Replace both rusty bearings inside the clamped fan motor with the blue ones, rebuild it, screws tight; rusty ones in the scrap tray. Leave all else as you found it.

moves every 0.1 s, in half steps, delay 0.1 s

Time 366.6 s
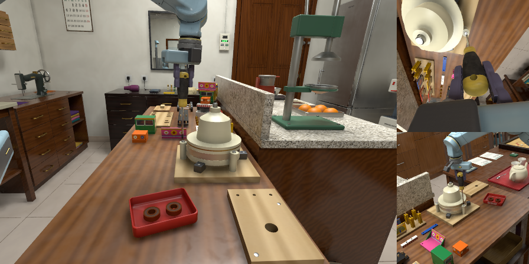C518 R494517408497600500419497441031e423437383

R484500508501380502500
R484500503500382500500
R483500501500382500500
R483500498500382500500
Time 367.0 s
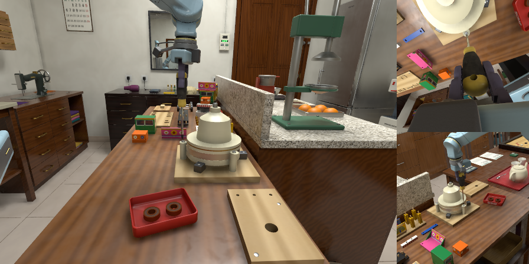C518 R491517409498600497495497400031e425434377

R485500494500380500500
R484498490500382500500
R487500487500382500500
R491498486500384500500
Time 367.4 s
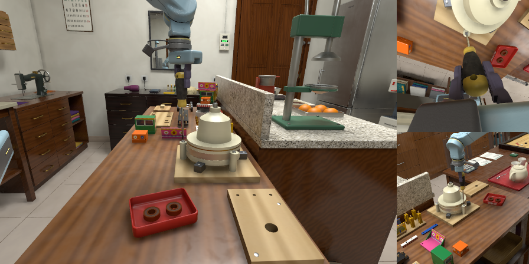C518 R487517407502600497582497443031e425430368

R495500484501388502500
R499500483501390502500
R502500483500390500500
R504500486500392500500
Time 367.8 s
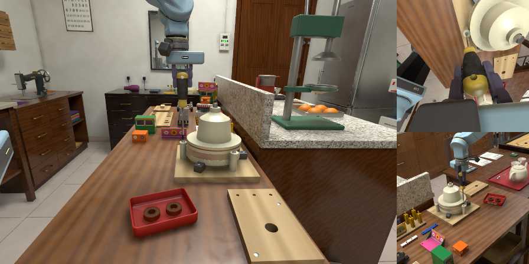C518 R487517404503600498597497522031e428428360

R507498487501394502500
R510500487501394502500
R512500490500396500500
R509500495500424500500
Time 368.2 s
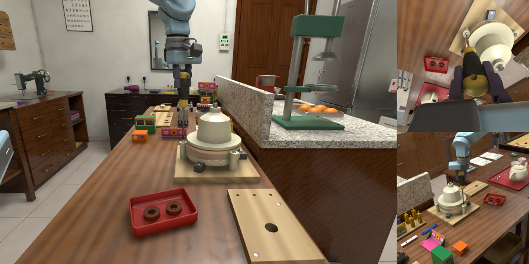C518 R489517402503600501553498585031e432430353

R503500497501466502500
hold
hold
hold
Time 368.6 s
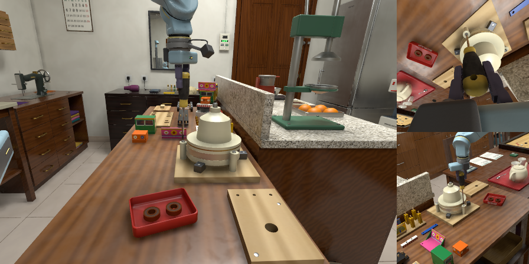C518 R489517401503600502539498592031e433430351

hold
R502510499
R502518499500506500500
R498516501499540498500
R491508505500576497500
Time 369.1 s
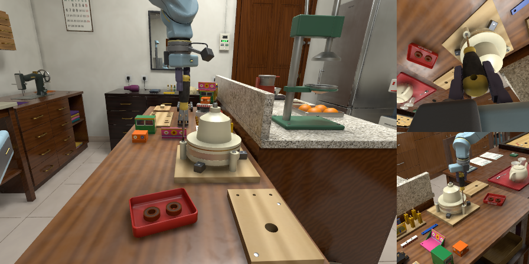C518 R489519401503600501550498586031e433431353

R489506509499594498500
R491506515499598498500
R494506518499600498500
R497506518499600498500
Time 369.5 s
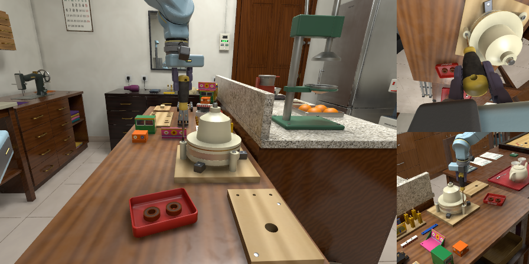C518 R487519404504600498594497533031e429429360

R501506517500598500500
R504506515502598499500
R504506512502584499500
R506506511502574499500
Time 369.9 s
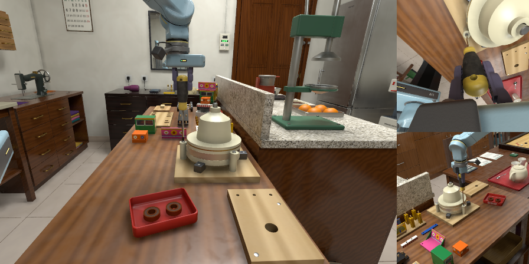C518 R487519406502600497596497471031e427430366

R508506509500568497500
R509506508499566498500
R511506507502566499500
R511506504502568499500
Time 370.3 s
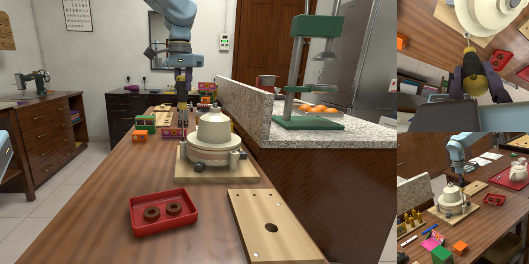C518 R488519409500600496566497425031e426432372

R511506504500568497500
R511506504499564498500
R499500498500482500500
hold
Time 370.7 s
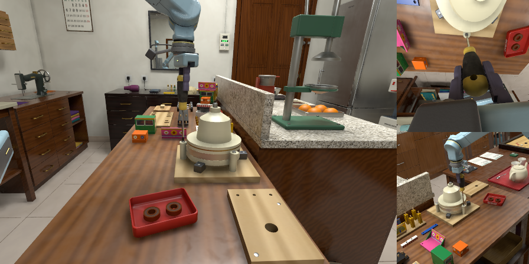C518 R490519409499600496537497407031e426434375

hold
hold
hold
R499504498
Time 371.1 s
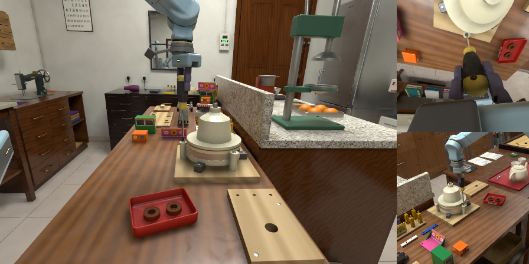C518 R489519409499600496553497415031e426433373

R499508498500502500500
R500510500500520500500
R501510502499542498500
R504510502499552498500
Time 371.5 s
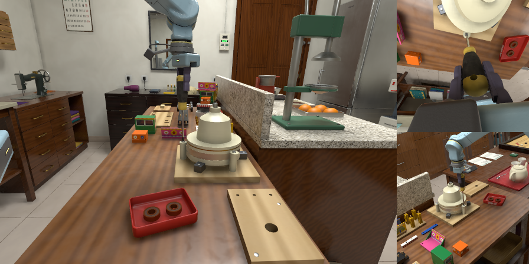C518 R489519409500600497544497410031e426433373

R507510502498548501500
R506510501500530503500
hold
R499510498500506500500
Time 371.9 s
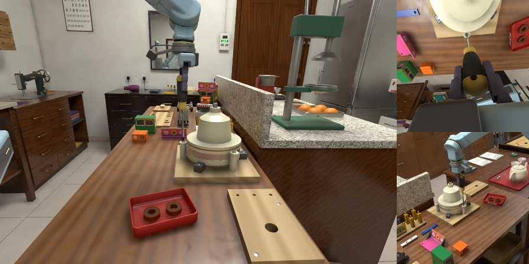C518 R490519409499600497521497402031e425434376

hold
hold
R499504498500500500500
R499498498500496500500
R499486498
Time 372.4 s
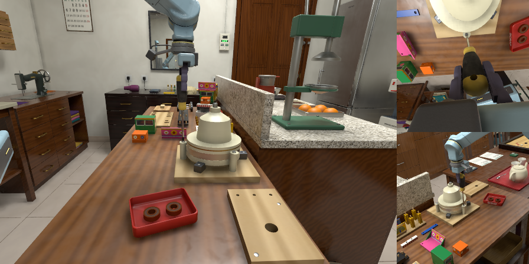C518 R490519409500600497522497402031e425433375

R500474503498494501500
R500466518500470500500
R500466538504442499500
R505468545505414496500
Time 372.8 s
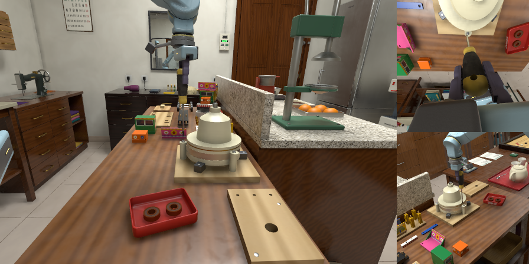C518 R490513413500600498543498410031e425432375

R511472545505396493500
R519482536504392492500
R526486528501390492500
R534492519500392490500
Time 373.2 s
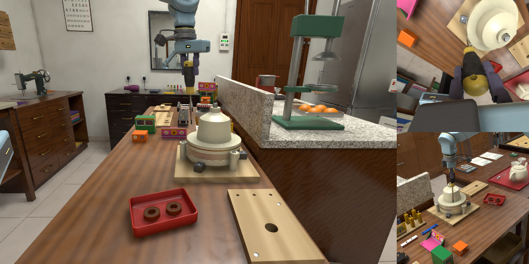C518 R493508421506600502594495467031e428434372

R541496516498392488500
R546504509498396488500
R552508504496396488500
R557512497494398487500
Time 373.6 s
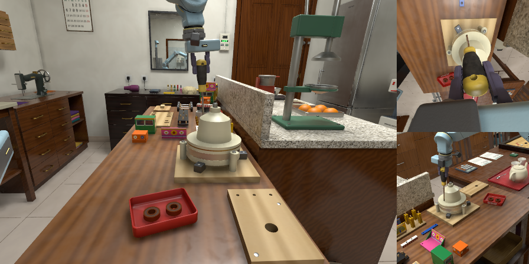C518 R503508423512599506589487544031e436440370

R563518492493400485500
R564522489494412487500
R554524490494434489500
R538524493497456493500
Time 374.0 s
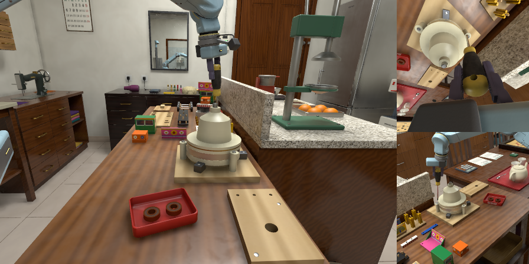C518 R516513421516598509543484589031e445449367

R517524496
R507520499
R501510502500500500500
hold
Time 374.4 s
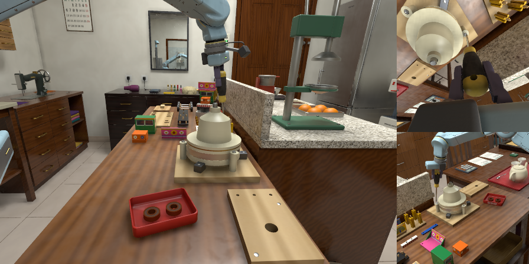C518 R519517421517598510536484592031e447452366

hold
R500512497
R502522496
R502518496
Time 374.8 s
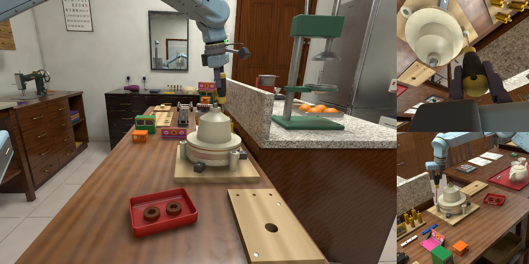C518 R519518421517598511536484592031e447452366

hold
hold
R497512503503540503500
R492514506508582506500e491498515
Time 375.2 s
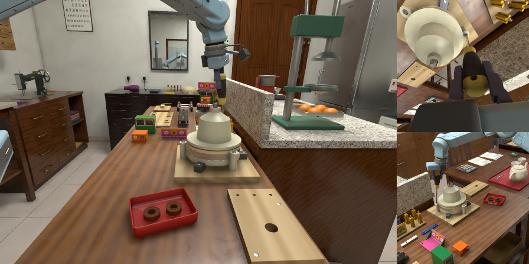C518 R519519420517598510546483587031e447452366

R489508512512598508500e488496520
R490508513515602509500
R493506516515604509500
R495506519513606510500
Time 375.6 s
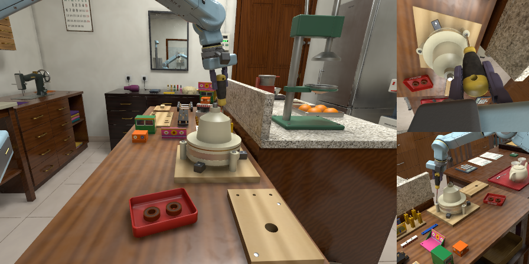C518 R516519423518598508593481530031e444451371

R501506520513606510500
R505504519515610509500
R508504516515612509500
R513504516516614510500
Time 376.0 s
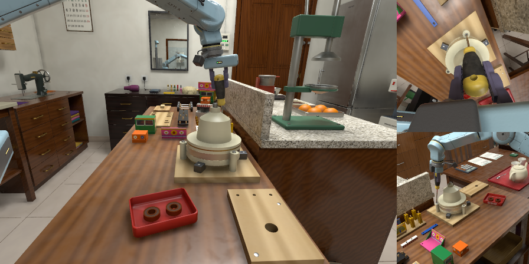C518 R517519426516599505591488460031e442453377

R514504511515616509500
R518504509515620509500
R519504505515620509500
R518504500515616509500
